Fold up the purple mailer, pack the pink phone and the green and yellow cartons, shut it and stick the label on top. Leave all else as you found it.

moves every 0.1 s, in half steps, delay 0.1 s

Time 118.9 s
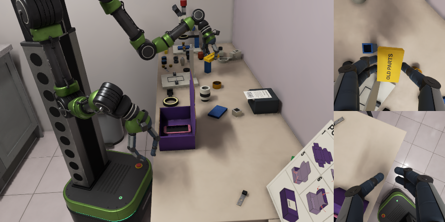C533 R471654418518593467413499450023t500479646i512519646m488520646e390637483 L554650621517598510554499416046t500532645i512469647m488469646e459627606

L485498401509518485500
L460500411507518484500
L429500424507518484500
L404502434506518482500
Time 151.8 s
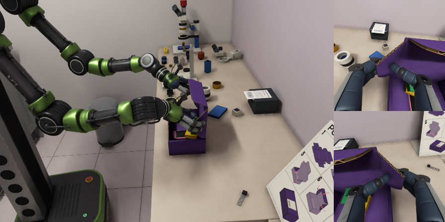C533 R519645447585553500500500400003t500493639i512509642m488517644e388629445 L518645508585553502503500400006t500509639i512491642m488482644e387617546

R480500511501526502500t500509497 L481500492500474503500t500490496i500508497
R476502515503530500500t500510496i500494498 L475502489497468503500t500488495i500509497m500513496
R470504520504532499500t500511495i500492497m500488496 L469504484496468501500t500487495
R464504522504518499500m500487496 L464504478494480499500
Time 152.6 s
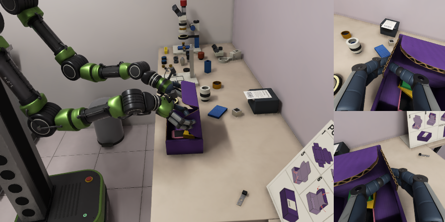C533 R511646452583554484479503402000t500495641i512508643m488513645e376633450 L510646503582554518523497403000t500506641i512493643m488489644e380621542

Rt500512494i500486494 L490504490500510497500t500487494i500514494m500508497
R495502507500496500500t500513494i500485494 Li500516493
Ri500484493 Lm500507497
hold
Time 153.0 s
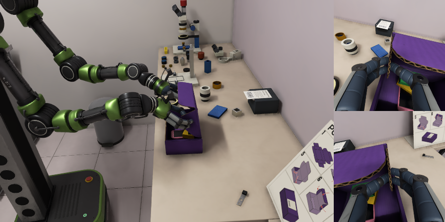C533 R509647453585552489486503401000t500495642i512509644m488511645e374634450 L508647501585552512516497401000t500506642i512492644m488491644e377622543

Li500517492
R494506505499498496500 L493504498500502497500
R485514507500498487500 L485512497500502487500
R475522508501496476500 L475522498501502476500
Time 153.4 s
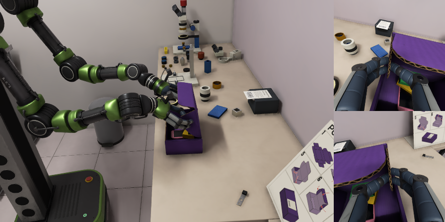C533 R509647453586551490486503401000t500495642i512509644m488511645e374634450 L508647501585551512516497401000t500506642i512492644m488491644e377622543

R468530505500498466500 L468530496500502466500
R470534504499498464500 L469532497502502465500m500506498
R474534503499498470500i500482492m500492497 L473532496500500469500
R480530504500498474500 L479528497500502474500
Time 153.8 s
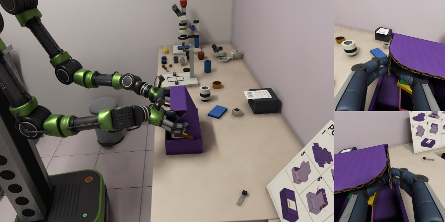C533 R504651454594534490487506401000t500495642i512509644m488511645e365636451 L503651501593534512515494401000t500507642i512492644m488491645e370627545

R483530504499498477500 L483526498499500477500i500518491m500505498
R482534507500498474500 L487524500502500480500
R481540505499498470500 L490518500
R485536504500500474500 L496510498502500493500
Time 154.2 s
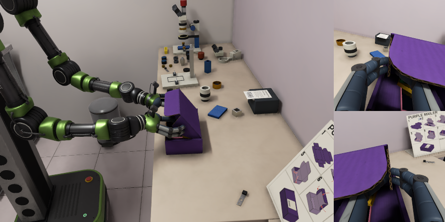C533 R501654454598519490489508401000t500495642i512509644m488511645e360636451 L501654501597521512514492401000t500507642i512492643m488491645e366628545

L500502497
hold
R497512505
hold
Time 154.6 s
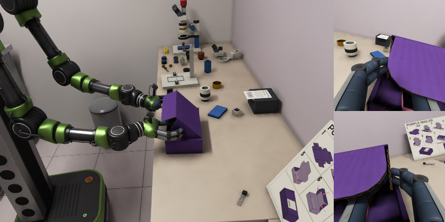C533 R500656453599509490489509401000t500495642i512509644m488510645e359637451 L500655501597519512514492401000t500507642i512493643m488491645e366629546

hold
Lt500491496i500511496m500503499
Lt500499500i500502500m500501500
Lt500501500i500499500m500499500
Lt500502500i500498500m500498500
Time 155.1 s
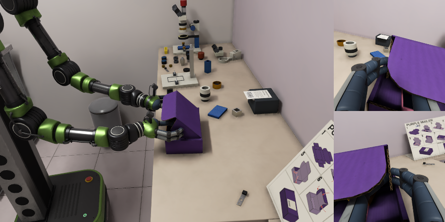C533 R500657453599509490489509401000t500495642i512509644m488511645e359637451 L500655501597519512514492401000t500508643i512492644m488491645e366629546

Lt500504500i500498499m500496500
Lt500508501i500496500m500493500
Lt500514501i500488500m500487500
Lt500513502i500487501m500486500
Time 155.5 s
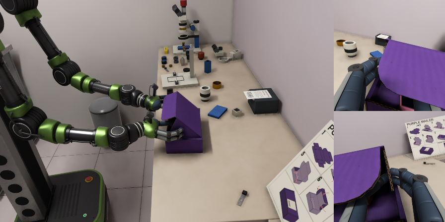C533 R500657454599509490489509401000t500495642i512508643m488511646e359637451 L501656501597520512514492401009t500512643i512485645m488486646e366628545

Lt500509502i500487501m500488500
Lt500505501i500495501m500493500
L491500505i500501501m500499501
L472500510m500503500
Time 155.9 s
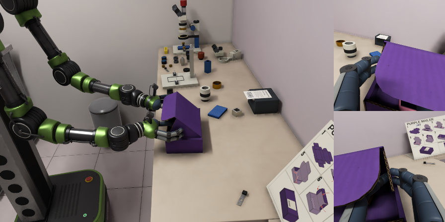C533 R500657454599509490489509401000t500495642i512508643m488511646e358637451 L501655501597519512514492401036t500524645i512472646m488471646e366628545

L447498515501504502500t500504500i500500501m500502500
L417496516504510502500i500499500m500501500
L409492515508520504500
L419492512512528505500
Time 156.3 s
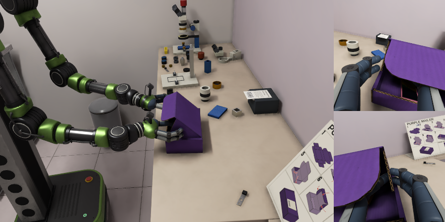C533 R500657454599509490489509401000t500495642i512508643m488511646e358637451 L494655502597520510512493401039t500528645i512473647m488472646e359632548

L445486509515536506500t500507500i500493500m500494500
L469484510518540506500
L485480510518542506500
L495478504519544508500
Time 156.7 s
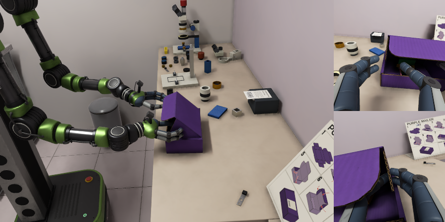C533 R500657454599509490489509401000t500495642i512508643m488511646e359637451 L483653503597523493493501400048t500534645i512468647m488468646e349635554

L502474499519544508500
L504472492519544508500m500499500
L506472492518542509500t500503500i500496500m500496500
L508466491518542509500
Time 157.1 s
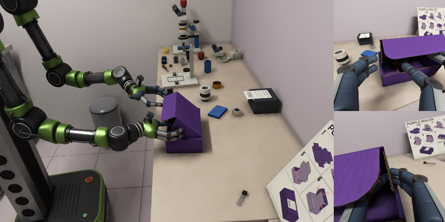C533 R500657454599509490489509401000t500495642i512508643m488511646e359637451 L482650503592529472468511406052t500536645i512466647m488466646e353634556

Ri500483492m500492497 L511462491517542512500
L514454489517542512500
L514450483519540513500
L515446480520540515500
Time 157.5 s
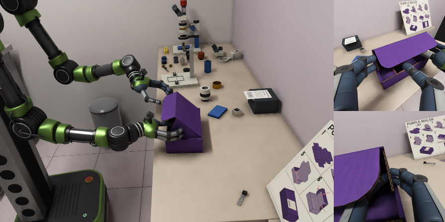C533 R500657454599509490489509401000t500495642i512508643m488511646e359637451 L484644501581538454445518418058t500538645i512463647m488463646e364630555

L512450483519536513500
L507466489
L502482496
hold
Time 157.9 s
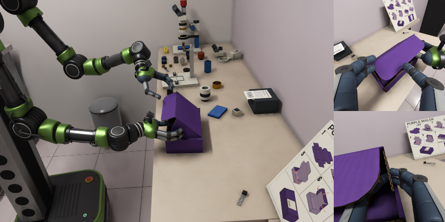C533 R500657454599510490489509401000t500495642i512508643m488511646e358637451 L486636497567548443428521433059t500538645i512463647m488463646e378624554

hold
hold
L515500493505514506500t500501500i500499500m500499500
L531502485510526510500
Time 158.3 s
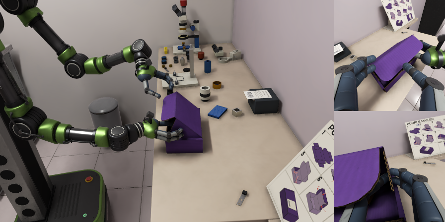C533 R500657454599510490489509401000t500495642i512508643m488511646e358637451 L486636497566549443428521434059t500538645i512463647m488463646e379623554

L540502480515532511500
Rt500510495i500487494m500494498 L538508477515532511500
Rt500503498i500495498m500498499 L532524473515532511500
R496502501t500499500i500501500m500501500 L528538471515530511500
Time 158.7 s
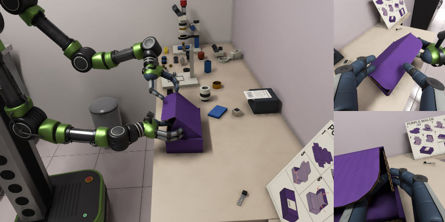C533 R500657454599510490489509401000t500495642i512508643m488511646e358637451 L492637494554556437417520448060t500539645i512462647m488462646e392614552

R486502499t500498500i500502500m500502500 L518536478510522510500
R473502496t500497500i500503500m500503500
R448500496t500496500i500504500m500504500
R425496500t500484501i500513502m500511500 L496500501500500497500
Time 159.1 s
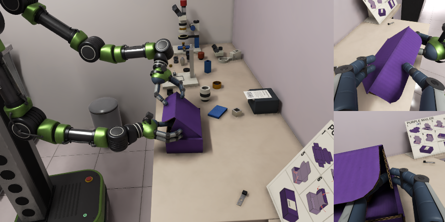C533 R499658454599510490489508401003t500491643i512510643m488513646e357637452 L496642490541563434410518461060t500539645i512462647m488462646e403601549

R402494503t500482502i500512503 L497504503499500483500t500500501
R399492506t500487502i500510502m500508500 L498514501497500468500i500501500m500501500
R426494504t500495501i500505501 L498522501498500457500t500495500i500504500m500503500
R461496503i500503501 L500524500497498453500t500490498i500508499m500507499
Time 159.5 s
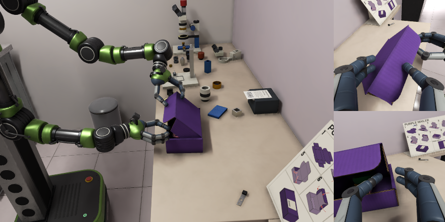C533 R484658454599511490489508401031t500475645i512522646m488523646e343637453 L495643490545560433411524462060t500539646i512462647m488462646e401604549

R488498502 L500526500497498453500t500482496i500513498m500513498
L499530498497500453500t500482496i500513498m500515498
L494532499497500453500t500490498i500506499m500510499
L490532500497500456500t500493499i500506499m500511499
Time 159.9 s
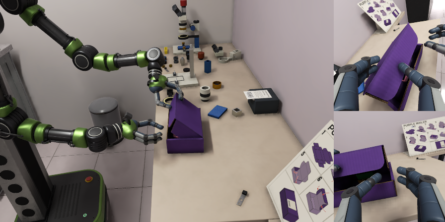C533 R480657454599510490489508401034t500474645i512525647m488525646e338636454 L496647489559544433421547461037t500526643i512474645m488469646e392613550

L487530500498498460500t500499500i500501500m500506499
L486528501498498466500t500505502i500496501m500501500
L486528501498500473500t500510503i500491502m500497501
L486528499498500481500m500498501
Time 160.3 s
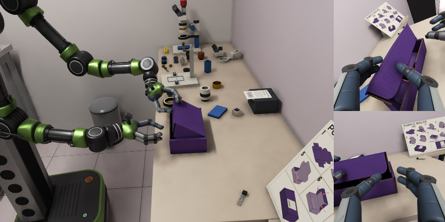C533 R479657454599510490489508401034t500474645i512525647m488525646e338636454 L495652489568528433434564460033t500524643i512477645m488471646e383620551

L489528499499500498500t500507502
L489522499501500517500t500507500i500495500m500498500
L490514500503500532500t500512500i500492500m500492500
L488510505503500539500t500508500m500493500
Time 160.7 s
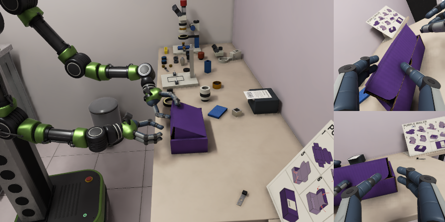C533 R480657454599510490489508401034t500474645i512525647m488525646e338636454 L493656489569525432437567460050t500534646i512469647m488466647e381622551

L489504506502498543500t500505500
L488504507501500538500t500503499i500497500m500497499
L487514506500500518500t500502499
L484530506500500497500t500496500i500503500m500503500
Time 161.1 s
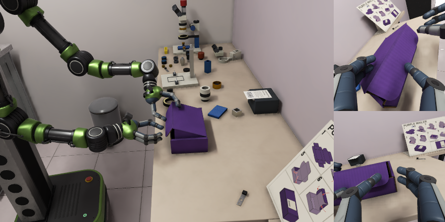C533 R480658454599510490489508401034t500474645i512525647m488525646e338636454 L491658490562541433424551461066t500543646i512462646m488457647e385619551

L485542504499500483500t500487499i500510499m500510500
L487544503499500480500t500479497i500516498m500517499
L491542502499500483500t500481496i500514497m500517498
L493538501500500487500t500494499i500505499m500509499
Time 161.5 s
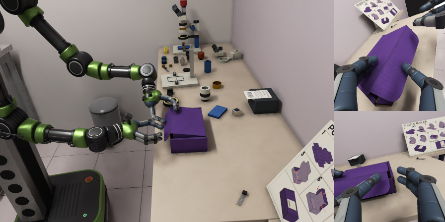C533 R480657454599510490489508401034t500474645i512525647m488525646e338636454 L489663490563538433426554461050t500532644i512470646m488461647e383620551

L494526499t500495500i500506500m500512499
L496520501500498497500t500499501i500502501m500512499
Lt500502502i500500501m500512499
Lt500504502i500497501m500511499
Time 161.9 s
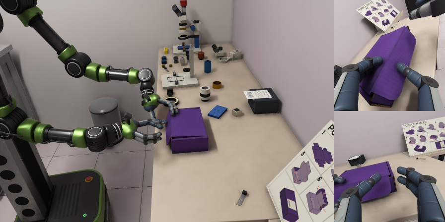C533 R479657454599510490489508401034t500474645i512525647m488525646e338636454 L488666490566533432430559461037t500523643i512478645m488460647e381621551

Lt500505502
Lt500505501i500497501m500511499
hold
Lt500503501i500498501m500510500
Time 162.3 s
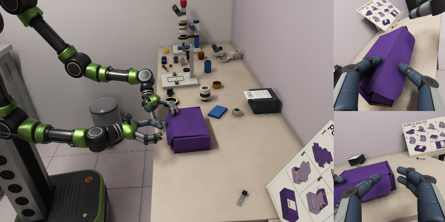C533 R480657454599510490489508401034t500474645i512525647m488525646e339636454 L489667490566533433430560461044t500528645i512476646m488459647e381622551

Li500498500
Lt500502500
L493500501t500504500i500496500m500508499
L489486499t500504500i500494500
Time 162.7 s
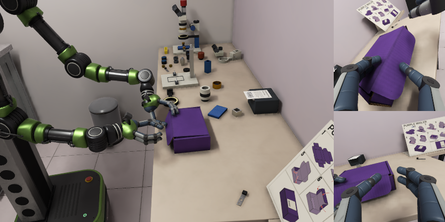C533 R479657454599510490489508401034t500474645i512525647m488525646e339636454 L489667490566533433431560461048t500530645i512473646m488458647e381622551

L493474498498494510500t500509500i500489500m500503499
L503460497498486517500i500490500
L512454495499480521500m500499500
L516450494499478524500
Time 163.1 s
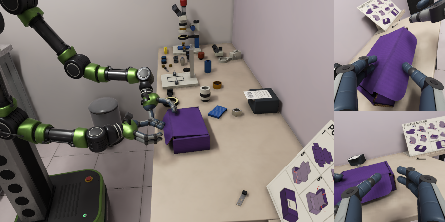C533 R480658454599510490489508401034t500474645i512525647m488525646e338636454 L488664490567536435429557458059t500538645i512464646m488461646e379623551

L517440496497482528500
L520428499497490534500t500500501i500500501m500501500
L524418501498496538500t500499501
L528416503498500538500i500501500
